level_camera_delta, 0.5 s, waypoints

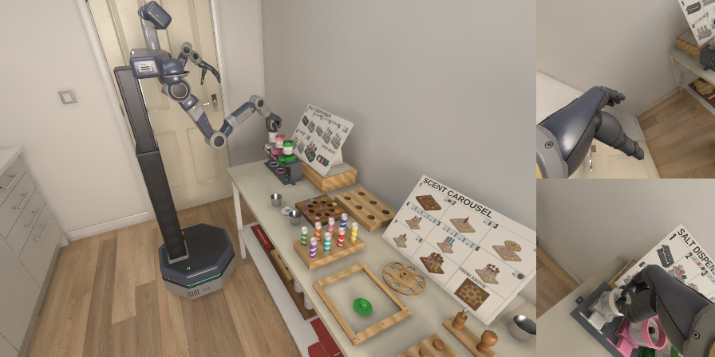R 8 574 1513, 1 100 3, 78 -3 62, 2, tips 15 34 123, 16 57 124, 7 44 68, -10 42 61, -22 40 55. L -396 338 1849, 0 100 0, -92 0 -40, 96, tips 15 12 123, 21 -106 124, 4 -106 125, -13 -107 122, -28 -104 102. Base. Camera 803, -2 51 86, 100 4 0

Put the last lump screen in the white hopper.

R501478497500500500520t500487502i498515502m500499504r500500503l500500503 L501500501500500500500 B500500500
